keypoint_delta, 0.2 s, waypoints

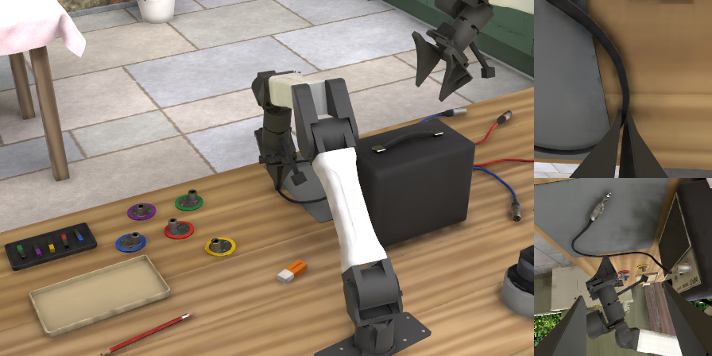R 334 737 1556, -66 66 -35, 50 4 -87, 75. L 1 910 1461, -6 95 30, -98 0 -21, 5. Camera 924, -1 52 85, 100 2 0

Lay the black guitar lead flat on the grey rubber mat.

R499499500501502499501500499 L505480505505500501495500499
